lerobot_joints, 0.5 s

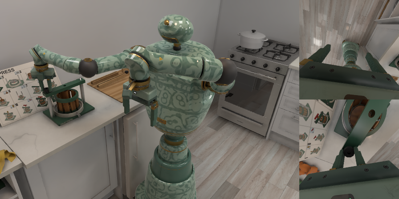R joints 97 6 84 73 49 119 24, 442 -577 205, 0 0 -100, -61 79 0, 30. L joints 130 23 -107 73 163 -121 89, 505 144 379, 0 0 -100, 0 -100 0, 110. Torso joints 396. Base. Camera 1067 614 894, -68 -52 -52, -61 79 2
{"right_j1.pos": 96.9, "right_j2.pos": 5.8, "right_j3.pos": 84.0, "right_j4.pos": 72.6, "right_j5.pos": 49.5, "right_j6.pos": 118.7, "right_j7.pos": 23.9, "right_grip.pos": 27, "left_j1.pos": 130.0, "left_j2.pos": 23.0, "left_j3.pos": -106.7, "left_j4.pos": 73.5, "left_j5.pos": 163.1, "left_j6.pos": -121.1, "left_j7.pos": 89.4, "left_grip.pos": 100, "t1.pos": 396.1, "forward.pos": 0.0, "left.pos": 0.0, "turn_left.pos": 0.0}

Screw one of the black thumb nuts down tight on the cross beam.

{"right_j1.pos": 88.1, "right_j2.pos": 7.4, "right_j3.pos": 72.5, "right_j4.pos": 73.1, "right_j5.pos": 52.8, "right_j6.pos": 133.4, "right_j7.pos": 73.7, "right_grip.pos": 19, "left_j1.pos": 130.1, "left_j2.pos": 23.1, "left_j3.pos": -106.7, "left_j4.pos": 73.7, "left_j5.pos": 163.1, "left_j6.pos": -121.1, "left_j7.pos": 89.5, "left_grip.pos": 100, "t1.pos": 396.0, "forward.pos": 0.0, "left.pos": 0.0, "turn_left.pos": 0.0}
